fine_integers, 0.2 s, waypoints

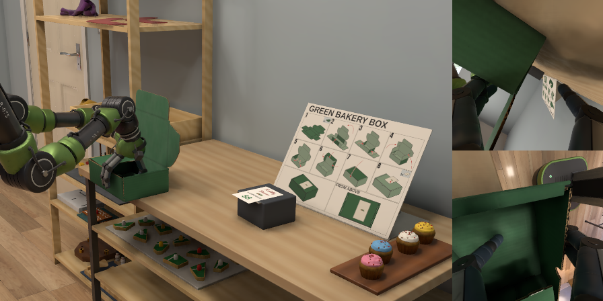R 539 -39 33, -26 11 -96, -96 9 27, 80, tips 0 -49 145, 12 48 147, -12 48 147. L 683 89 66, -13 -96 -25, 90 -1 -44, 100, tips 0 59 146, 12 -58 147, -12 -58 147. Base. Camera -259 -1477 614, 62 74 -28, 77 -64 1
53852,-3914,3271,20064,-22314,-3908,7992,0,-4926,14548,1151,4763,14681,-1151,4788,14659,68272,8893,6646,12249,17216,-14566,10030,0,5940,14599,1151,-5764,14679,-1152,-5835,14696,0,0,0

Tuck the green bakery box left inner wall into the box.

53083,-3275,3271,19696,-21918,-4559,8111,0,-4776,14598,1151,4063,14681,-1151,4038,14659,68438,9037,6268,12246,17233,-14507,9855,0,5957,14597,1151,-5190,14775,-1152,-5846,14688,20,-61,-2
